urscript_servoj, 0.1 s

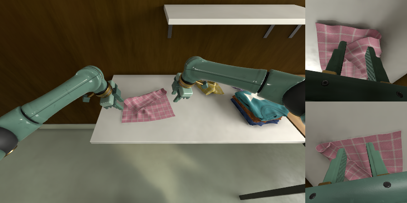R joints 93 29 -93 81 100 -75 -23, 622 -114 833, 24 20 -95, -96 -12 -27, 35. L joints 65 37 -56 97 91 -95 -11, 574 157 828, 24 -28 -93, 97 8 23, 34. Torso joints 247. Base. Head 0 48. Camera 185 0 1279, 67 0 -74, 0 -100 0
servoj([1.6151, 0.5005, -1.6187, 1.4125, 1.7414, -1.3148, -0.4076]) # right
rq_move(175) # right
servoj([1.1326, 0.6496, -0.9856, 1.6889, 1.5896, -1.6551, -0.1878]) # left
rq_move(177) # left
set_torso([0.247])
set_base([0.000, 0.000, 0.0000])
set_head([0.0016, 0.8363])

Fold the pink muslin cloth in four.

servoj([1.6554, 0.4587, -1.6813, 1.4017, 1.8418, -1.4102, -0.3498]) # right
servoj([1.2084, 0.6045, -1.0609, 1.6333, 1.6955, -1.8075, -0.1058]) # left
rq_move(170) # left
set_torso([0.248])
